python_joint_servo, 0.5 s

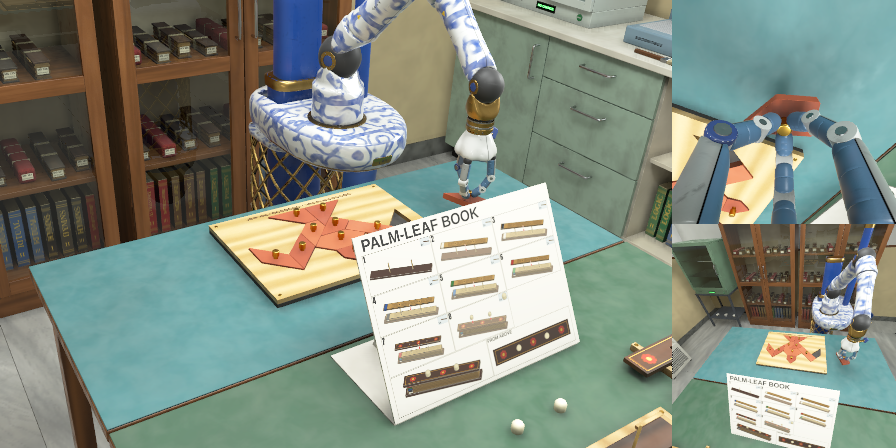R joints -22 36 -20 99 14 49 1, 535 57 89, -1 -1 -100, 100 -9 -1, 8, tips 0 -12 146, 11 6 146, -11 6 146. Torso joints 535. Base. Camera 1627 -1029 849, -72 48 -50, 53 85 4
arm.servo_j([-0.383, 0.621, -0.347, 1.723, 0.251, 0.853, 0.019])
arm.gripper.move(0.008)
arm.move_thumb(0.000, -0.012, 0.146)
arm.move_index(0.011, 0.006, 0.146)
arm.move_middle(-0.011, 0.006, 0.146)
torso.move(0.535)
base.move(0.000, 0.000, 0.000)

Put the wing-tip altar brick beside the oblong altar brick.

arm.servo_j([-0.402, 0.598, -0.484, 1.809, 0.322, 0.842, 0.244])
arm.gripper.move(0.005)
arm.move_thumb(0.000, 0.005, 0.136)
arm.move_index(-0.012, -0.007, 0.130)
arm.move_middle(0.012, -0.006, 0.131)
